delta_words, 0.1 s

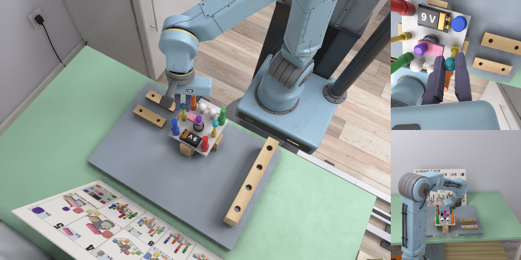R -36 686 377, -3 94 -35, -100 0 10, 14. Camera 852, 1 91 41, 100 -1 0

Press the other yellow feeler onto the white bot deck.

R tipaway 0 open 22
